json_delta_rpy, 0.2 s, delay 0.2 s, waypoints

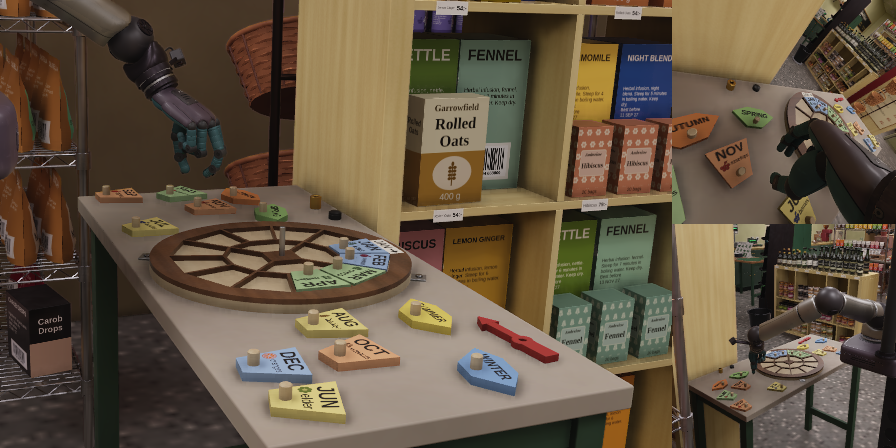R 489 330 89, 3 1 -100, 67 -74 2, 31, tips 15 24 124, 24 70 125, 6 70 125, -10 41 66, -21 39 60. Base. Camera 0 -1224 437, 42 87 -26, 90 -42 5

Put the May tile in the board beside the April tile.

{"arm": {"position": {"x": -11.9, "y": 116.0, "z": -10.0}, "rotation": {"roll": -0.2, "pitch": 1.5, "yaw": 38.3}, "thumb": {"thumb_x": -0.1, "thumb_y": -0.5, "thumb_z": 0.0}, "index": {"index_x": 0.0, "index_y": -0.2, "index_z": 0.0}, "middle": {"middle_x": 0.0, "middle_y": 0.8, "middle_z": 0.0}, "ring": {"ring_x": 0.0, "ring_y": 0.2, "ring_z": -0.2}, "little": {"little_x": 0.2, "little_y": 0.0, "little_z": 0.0}}, "base": {"forward": 0.2, "left": -0.2, "turn_left": 0.0}}
